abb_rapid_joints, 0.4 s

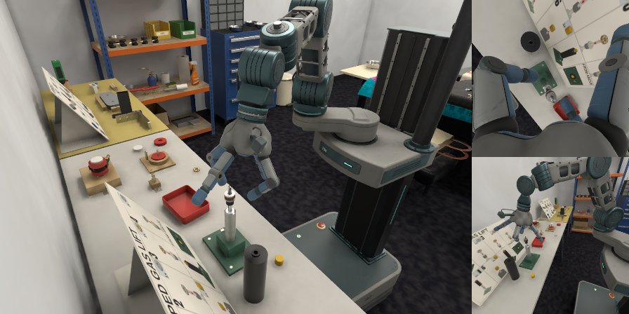R joints 36 -69 24 86 4 51 96, 626 169 1010, 29 14 -95, 41 -91 -1, 60, tips 0 -40 143, 124 0 138, 0 40 142, -124 0 138. Torso joints 582. Base. Camera 851 593 1403, -40 -75 -54, -88 47 0
MoveAbsJ [35.7,-69.2,23.9,85.6,4.0,51.5,96.0], vmax, fine, tool0;
g_MoveTo 60.4;
Set_thumb [0.0,-39.8,142.7];
Set_index [123.9,0.0,138.2];
Set_middle [0.0,39.6,142.4];
Set_ring [-123.8,0.0,138.2];
Set_torso [581.7];
Set_base [0.0,0.0,0.0];

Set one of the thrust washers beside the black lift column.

MoveAbsJ [36.5,-65.9,24.0,85.1,2.9,56.0,94.2], vmax, fine, tool0;
g_MoveTo 61.0;
Set_thumb [0.0,-40.0,142.8];
Set_index [123.3,0.0,138.8];
Set_middle [0.0,39.7,142.3];
Set_ring [-123.9,0.0,138.0];
Set_base [0.1,0.0,0.0];
